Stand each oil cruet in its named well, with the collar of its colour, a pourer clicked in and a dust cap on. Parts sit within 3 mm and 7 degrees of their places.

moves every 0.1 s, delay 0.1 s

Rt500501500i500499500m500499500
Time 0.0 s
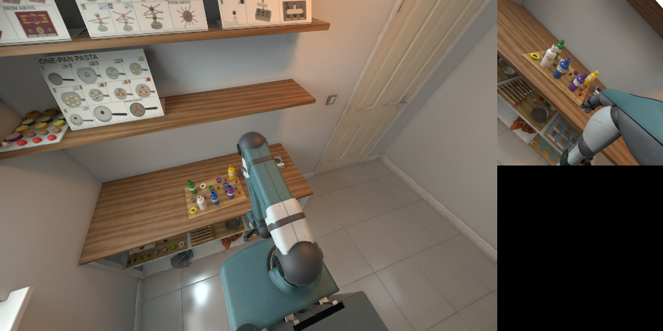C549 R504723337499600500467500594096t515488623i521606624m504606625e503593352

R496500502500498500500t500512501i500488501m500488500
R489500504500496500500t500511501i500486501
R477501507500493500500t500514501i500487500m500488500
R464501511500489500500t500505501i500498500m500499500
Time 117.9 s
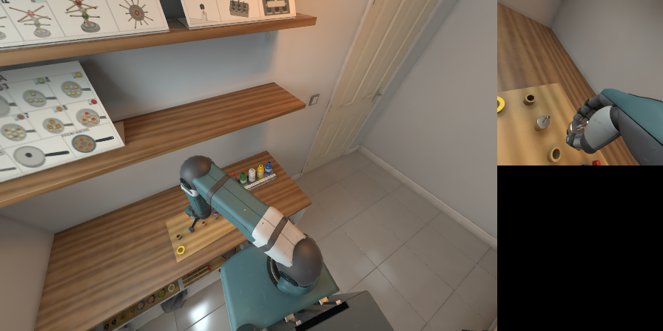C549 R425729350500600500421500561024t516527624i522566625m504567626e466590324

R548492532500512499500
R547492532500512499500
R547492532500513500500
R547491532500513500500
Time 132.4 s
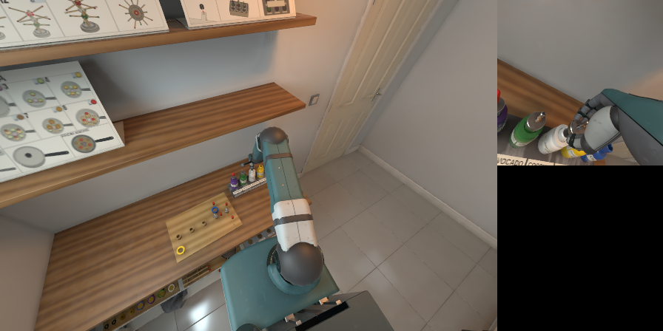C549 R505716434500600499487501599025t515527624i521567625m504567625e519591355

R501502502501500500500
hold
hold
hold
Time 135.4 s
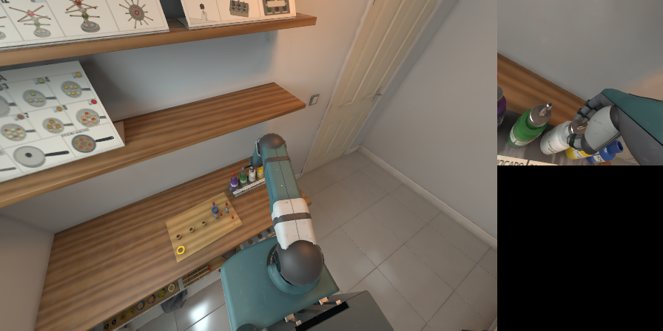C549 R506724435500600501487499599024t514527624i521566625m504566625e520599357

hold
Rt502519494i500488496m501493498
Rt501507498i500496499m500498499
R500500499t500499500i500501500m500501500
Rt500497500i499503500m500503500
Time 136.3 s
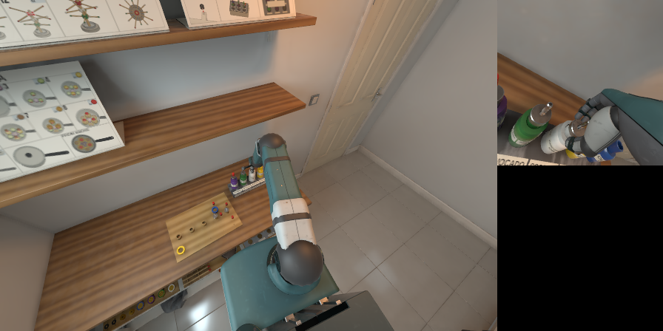C549 R505724435500600500487500599037t514521624i521573625m504573625e520599357

R500491500t501490500i500510500m501509500
R500481500
R499466499
R498454497m500502500
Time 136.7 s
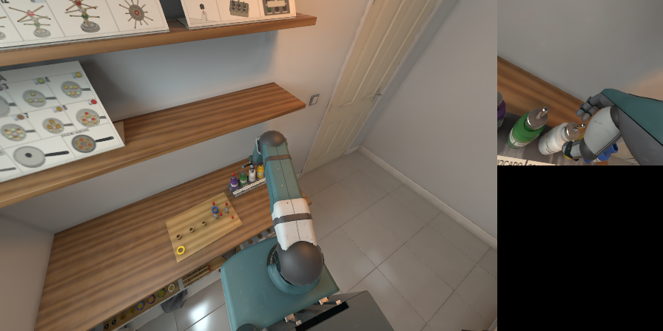C549 R505719435500600500487500599055t515512624i521582625m504582625e520596356

R491454489499498500500
R483463479499496500500
R473482469499494500500
R467498462500493500500
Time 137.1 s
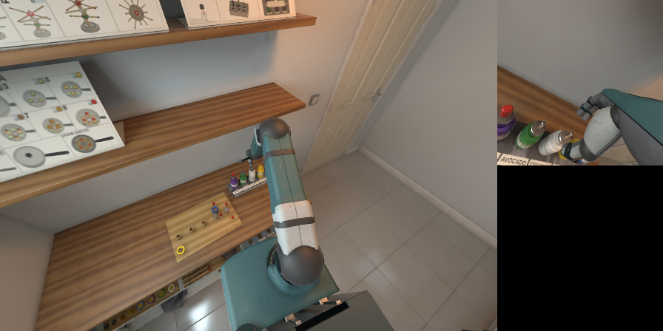C549 R500701429500600501483499599057t515511624i521583625m504583625e518579350

R464509458500492500500
R463514458499491500500
R463517457499491500500
R463518457499491500500
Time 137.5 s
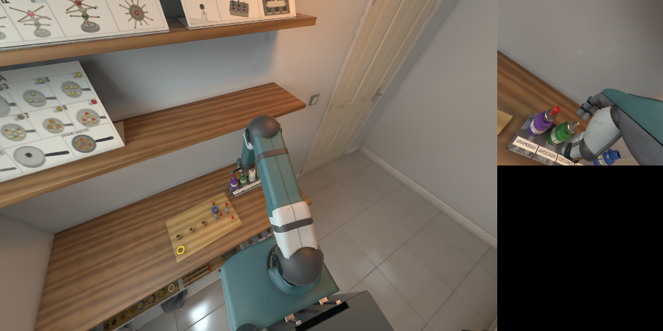C549 R486705411500600500471500596057t515511624i521583625m504583625e510574346

R463517457500490500500
R463517457500490500500
R463517458500490500500
R463517457500489500500
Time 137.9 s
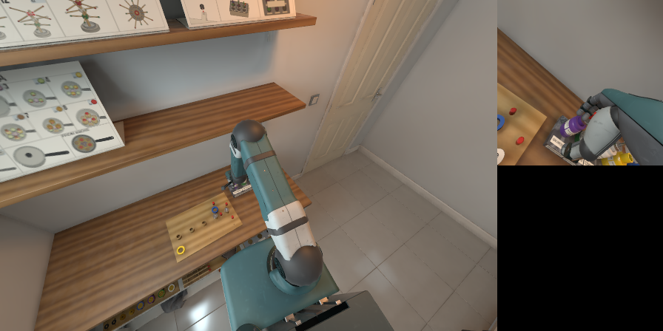C549 R471713393500600500458500591057t515511624i521583625m504583625e500576343

R463517457500489500500
R463516457499489500500
R463516457499488500500
R463517456500488500500
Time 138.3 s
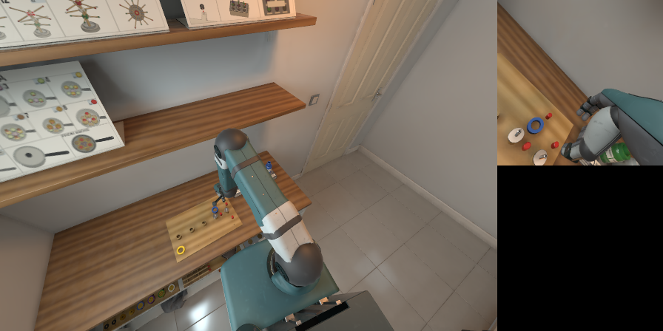C549 R456720375500600500443500582057t515511624i521583625m504583625e488580339

R463517456500488501500
R463516457500488501500
R464516456500487500500
R464516456500487500500
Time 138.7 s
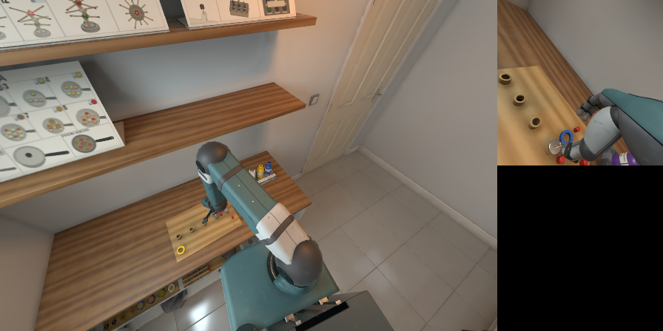C549 R441727358500600500429500570057t515511624i521583625m504583625e475586332

R463517456500487500500
R463517456500487500500
R463516456500488500500
R464516456499488501500
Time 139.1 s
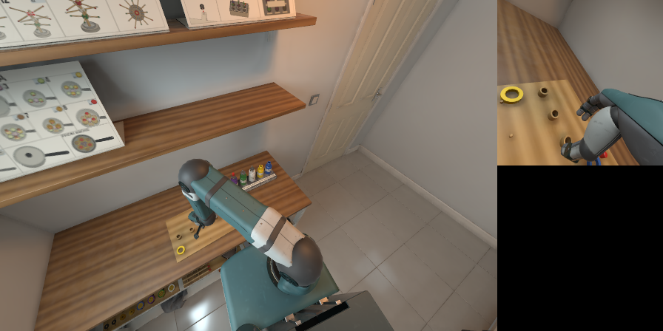C549 R426734340501600500416500555057t515511624i521583625m504583625e463593321

R465517456500488501500
R465517456500488500500
R465518457500489500500
R469519461500490501500
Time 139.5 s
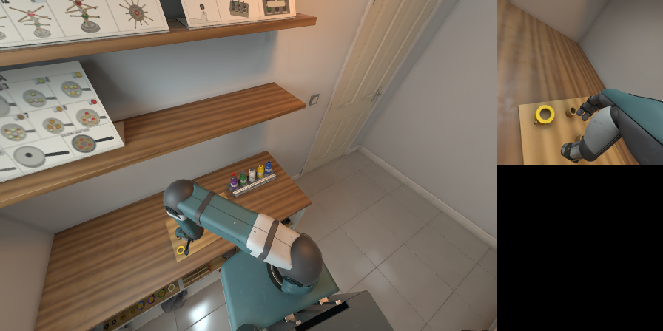C549 R411742322501600500408501539057t515511624i521583625m504583625e454601309

R478518473500493501500
R488515485
R496509493499499500500
hold
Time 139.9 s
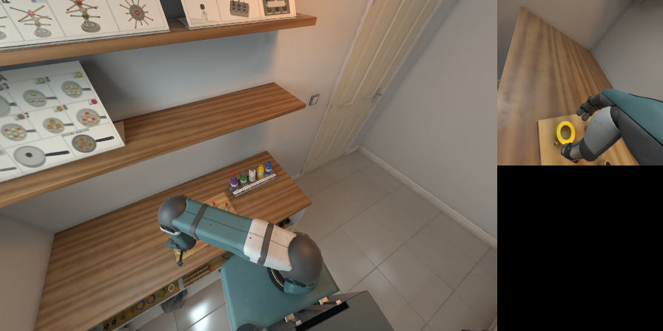C549 R403749312500600500405500531057t515511624i521583625m504583625e450609301

hold
hold
hold
R500504500
R501510500
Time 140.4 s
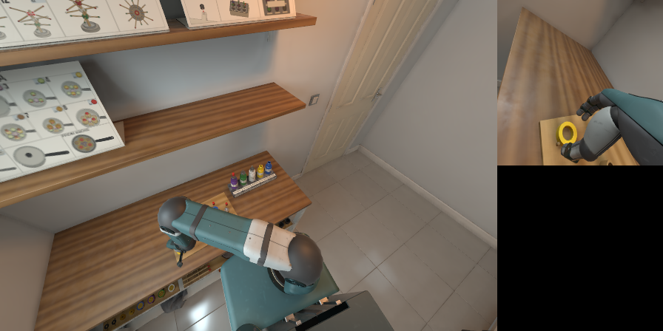C549 R403749312500600500405500531057t515511624i521583625m504583625e450610300

R501516500
R501518500
R501515500
R500510500
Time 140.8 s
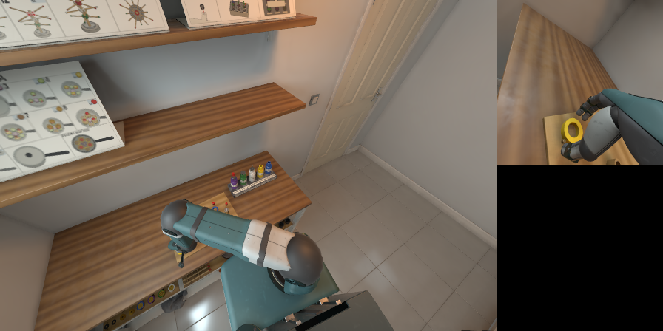C549 R403755312500600500405501531057t515511624i521583625m504583625e449616301

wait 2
R500500500
hold
Rt500507500i500494500m500494500
Rt500513500i500488500m500488500
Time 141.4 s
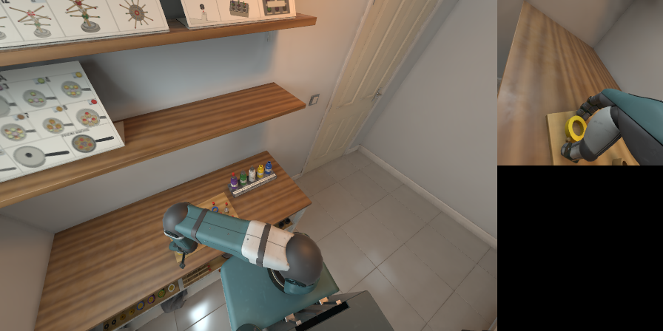C549 R403758312500600500405500531057t515511624i521583625m504583625e449619300

Rt500513500i500488500m500488500
Rt500499500i500499500m500499500
R501500500t500503500i500501500m500501499
Rt501508499i500498499m500499499
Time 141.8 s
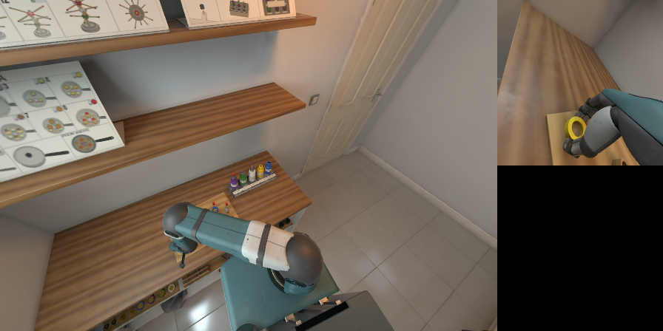C549 R403758312500600500405500531045t515516625i521576626m504576626e449619300

Rt501512498i500494499m500497499
Rm500496499
Rt501513498i500491499m500493499
Rm500492499
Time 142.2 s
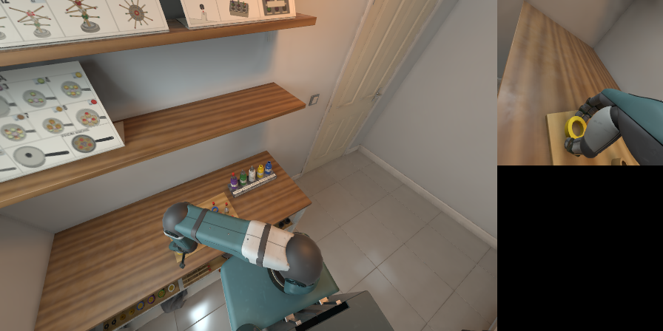C549 R403757312500600500405500531040t514521624i521575625m504576625e449619300

Ri499491499
Rt503511498
hold
Ri500492498
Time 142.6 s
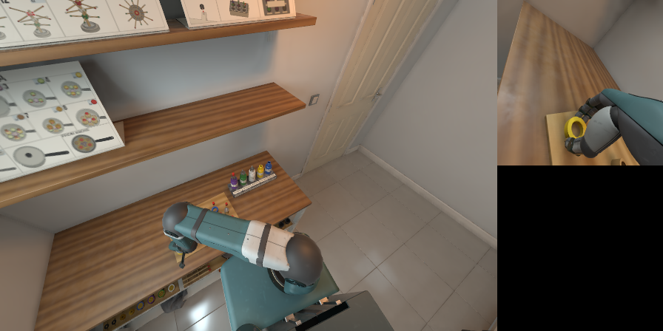C549 R403757312500600500405500531038t514521624i521574626m504575626e449618300

hold
R501501500
R502494500
R504486502500500501500
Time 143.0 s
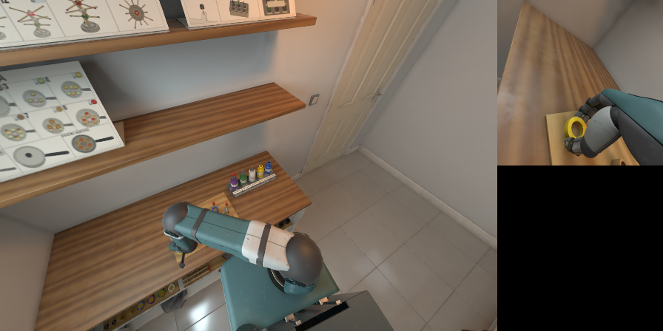C549 R403757312500600500405500531038t515521624i521573625m504575626e449618300

R513477510500503501500t502509499i500494499
R524473519500506500500t501507499i500495499m501496498
R533477527500508500500t500508499m501496499
R539484532500510500500t500510498i499494499
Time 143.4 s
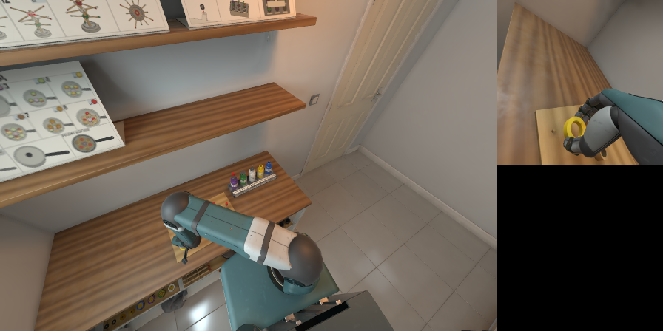C549 R410747317500600500407500537038t517520624i521573625m504573625e451609304

R542488534500511500500t500512498i499493499m500496499
R542490535500511499500
R543490536500512499500t500512498m500495499
R544491537500513500500
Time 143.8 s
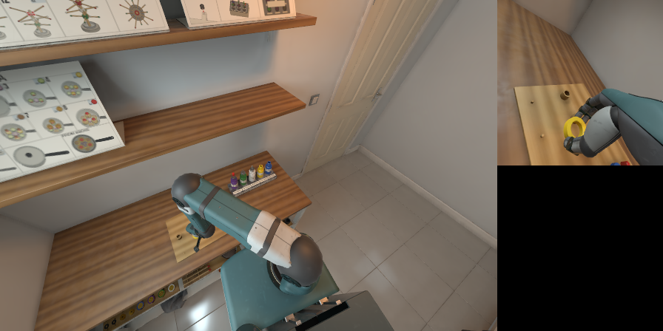C549 R427742331500600500414500551038t516521624i521573625m504574625e457602315

R543491537500513500500
R543491536500513499500
R544490536500514499500
R544490536500514500500
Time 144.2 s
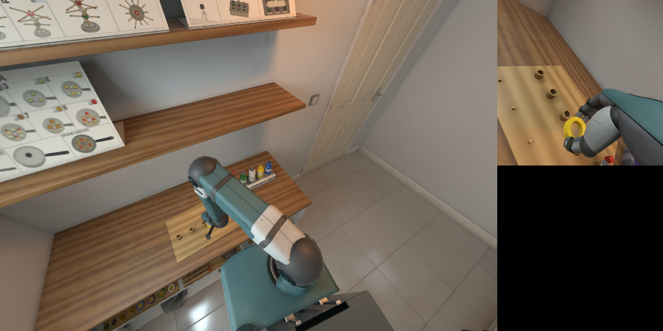C549 R445738346500600500426500567038t516521624i521573625m504574625e467598328

R545491536501514500500
R544491537501514500500
R544491536500514499500
R544490536500514499500
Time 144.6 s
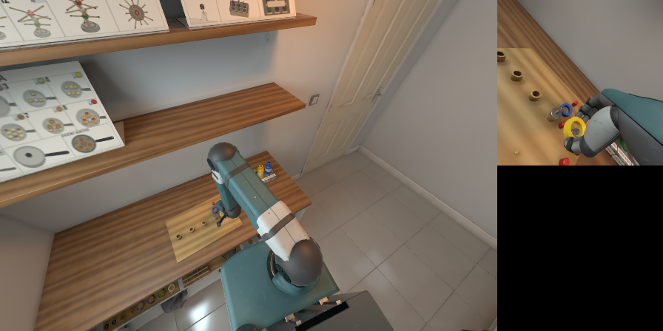C549 R463734360499600500442499581038t516521624i521573625m504574625e480594339

R544490536500514500500
R545491535500514500500t499512498
R545490536500513499500
R545490536500513499500
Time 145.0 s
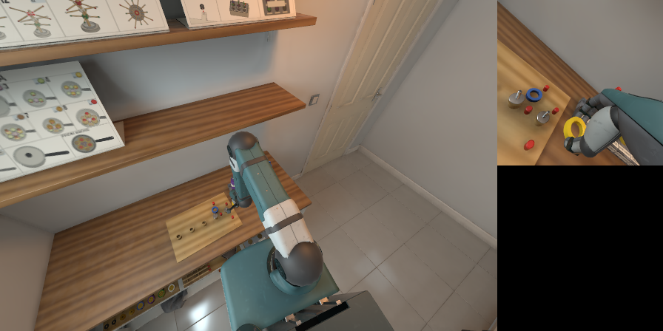C549 R481730375499600500460500591038t516521624i521573625m504574625e495590347

R545490536501513500500
R544490536501512500500
R542491537500511499500
R539490540500510499500
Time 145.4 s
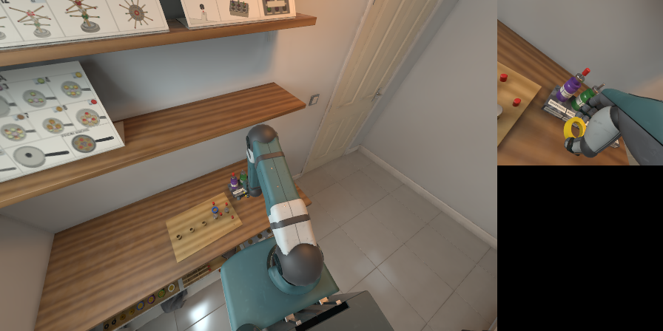C549 R499726390500600500477500597038t515521624i521573625m504574625e510586352

R535490544500509500500
R530490547500508500500
R525491549501506500500
R520491551501504500500
